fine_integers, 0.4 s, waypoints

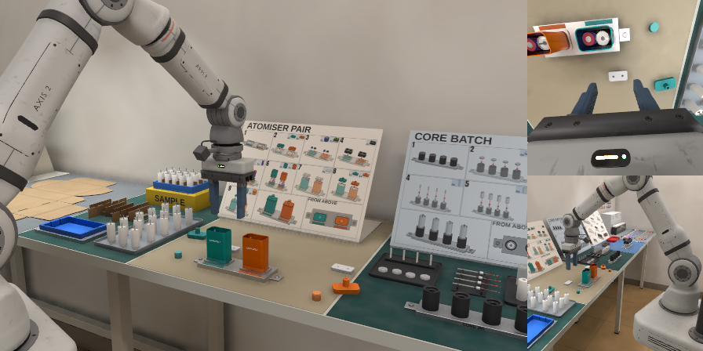R 597 91 901, -1 0 -100, -30 95 0, 58. Base. Camera -61 -696 1208, 68 70 -21, 72 -70 0
59727,9123,90098,4737,-30998,20,5805,0,0,0

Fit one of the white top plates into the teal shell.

61057,10125,88381,4660,-31036,6,5805,-2,0,0
